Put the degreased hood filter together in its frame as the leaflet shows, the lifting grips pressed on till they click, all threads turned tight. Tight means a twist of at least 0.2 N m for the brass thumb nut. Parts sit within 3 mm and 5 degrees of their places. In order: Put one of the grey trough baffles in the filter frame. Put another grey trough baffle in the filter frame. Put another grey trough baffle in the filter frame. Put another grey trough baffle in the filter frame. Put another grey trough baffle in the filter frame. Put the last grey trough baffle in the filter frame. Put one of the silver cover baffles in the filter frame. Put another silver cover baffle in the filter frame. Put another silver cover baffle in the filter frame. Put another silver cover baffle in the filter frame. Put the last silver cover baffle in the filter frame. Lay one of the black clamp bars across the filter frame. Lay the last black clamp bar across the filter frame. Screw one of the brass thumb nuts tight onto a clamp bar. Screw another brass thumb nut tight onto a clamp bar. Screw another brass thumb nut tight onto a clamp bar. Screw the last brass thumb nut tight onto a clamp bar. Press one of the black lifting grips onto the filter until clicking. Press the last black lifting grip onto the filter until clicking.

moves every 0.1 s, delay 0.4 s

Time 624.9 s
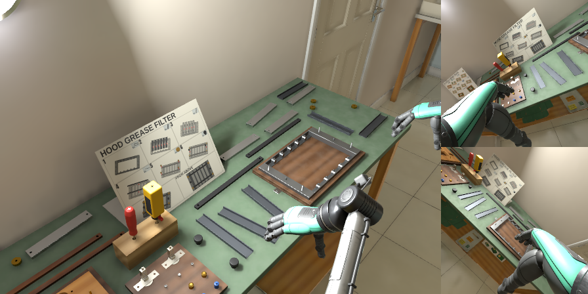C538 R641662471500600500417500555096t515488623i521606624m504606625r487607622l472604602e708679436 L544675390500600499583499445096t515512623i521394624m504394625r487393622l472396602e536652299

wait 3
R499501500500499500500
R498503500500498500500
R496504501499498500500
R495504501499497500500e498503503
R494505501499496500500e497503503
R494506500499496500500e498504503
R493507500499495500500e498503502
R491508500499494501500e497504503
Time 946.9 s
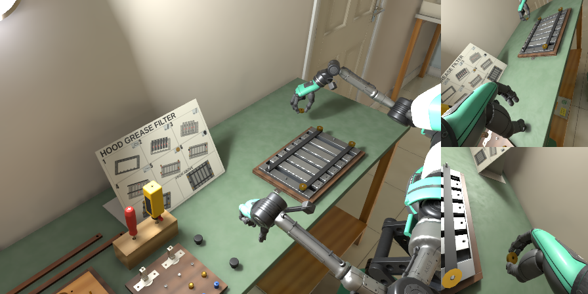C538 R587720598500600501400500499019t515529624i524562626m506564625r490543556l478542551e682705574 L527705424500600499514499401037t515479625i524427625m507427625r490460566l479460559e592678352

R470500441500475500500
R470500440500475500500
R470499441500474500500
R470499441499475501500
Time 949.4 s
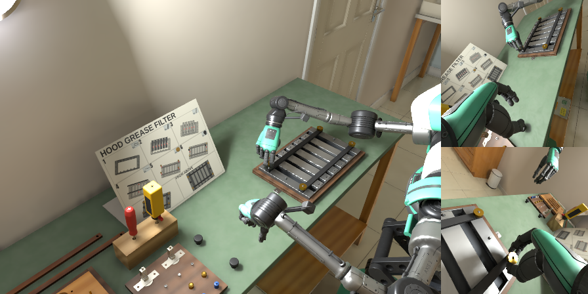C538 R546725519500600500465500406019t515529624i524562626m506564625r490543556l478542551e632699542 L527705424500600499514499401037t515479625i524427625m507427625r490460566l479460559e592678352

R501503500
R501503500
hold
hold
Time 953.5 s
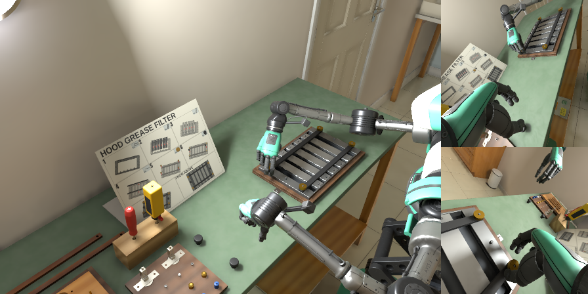C538 R548728514500600501465501406040t514516625i524571625m506570625r490540566l478539559e633698544 L527705424500600499514499401037t515479625i524427625m507427625r490460566l479460559e592678352

R483500505t494505499
R486500513t493502500
R491501517t492498500
R500501519t494494500
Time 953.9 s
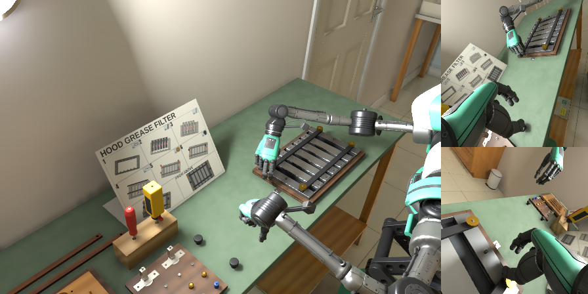C538 R545728509501600500465500406035t521521625i524571625m506570625r490540566l478539559e631697541 L527705424500600499514499401037t515479625i524427625m507427625r490460566l479460559e592678352

R507501518t496492501
R514501514t499490501
R517501508t502490502
R514501505t505493501
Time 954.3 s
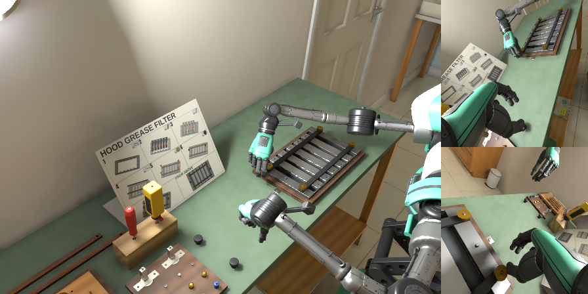C538 R540728512501600500465500406027t514529623i524571625m506570625r490540566l478539559e627692535 L527705423500600499514499401037t515479625i524427625m507427625r490460566l479460559e592678352

R508499504t506497501
R502499504t503503500
Rt502505500
hold
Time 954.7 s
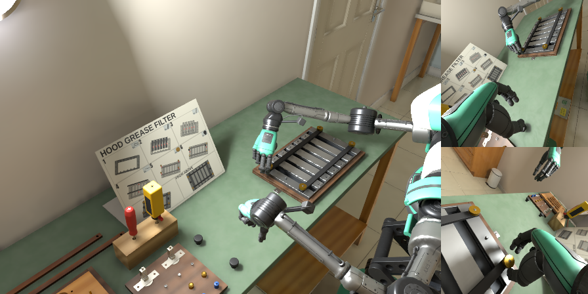C538 R545728517500600500465500406037t511519624i524571625m506570625r490540566l478539559e630695541 L527705424500600499514499401037t515479625i524427625m507427625r490460566l479460559e592678352

hold
Rt500501500
R503499495
R506499488
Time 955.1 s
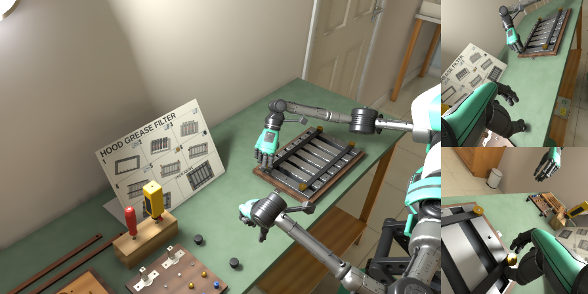C538 R546728518501600500465500406035t515521624i524571625m506570625r490540566l478539559e632696543 L527705424500600499514499401037t515479625i524427625m507427625r490460566l479460559e592678352

R506499482
R502499481
R496499482t500505499
R489499485t499507499
R484499491t497508499
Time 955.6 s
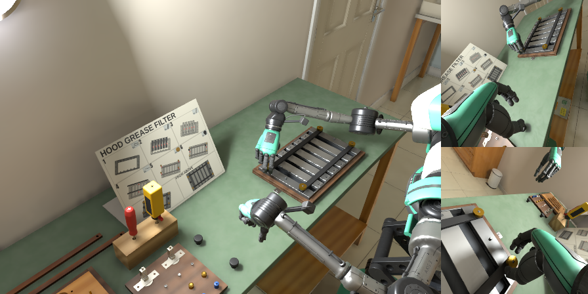C538 R547728516501600500465501406036t515521625i524571625m506570625r490540566l478539559e633697544 L527705424500600499514499401037t515479625i524427625m507427625r490460566l479460559e592678352

R482499499t495507499
R484500508500500501500t493503499
R489500514
R497500517t497498500
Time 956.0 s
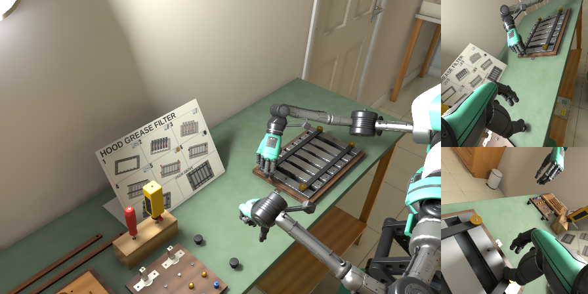C538 R546728510501600500465501406037t519519625i524571625m506570625r490540566l478539559e631698541 L527705424500600499514499401037t515479625i524427625m507427625r490460566l479460559e592678352

R504499516t500497501
R511500514t501494501
R515500508t503495501
R518501500t505494501
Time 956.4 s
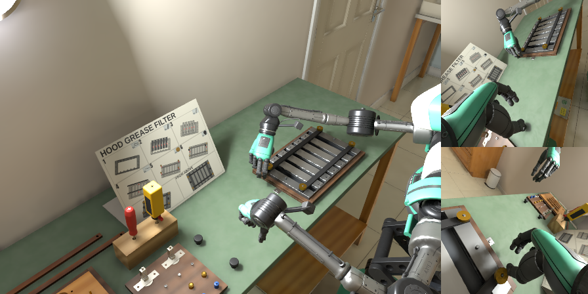C538 R540728511501600500465500406029t514527623i524571625m506570625r490540566l478539559e627692535 L527705423500600499514499401037t515479625i524427625m507427625r490460566l479460559e592678352

R517500491t507496501e513512516
R512499485t508500501
R505499481t507504500
R496500483t503505500
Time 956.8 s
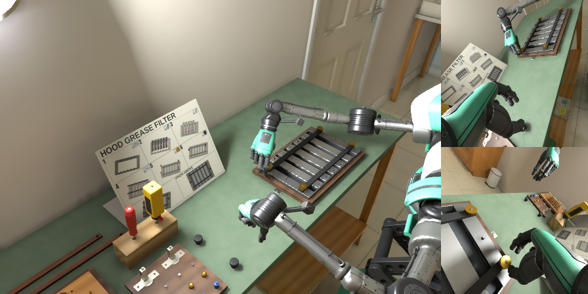C538 R543728517500600500465500406032t509524624i524571625m506570625r490540566l478539559e630695540 L527705424500600499514499401037t515479625i524427625m507427625r490460566l479460559e592678352

R489500486t500506500
R485500494t498503500
R484500501t496502499
R485500508t493502499
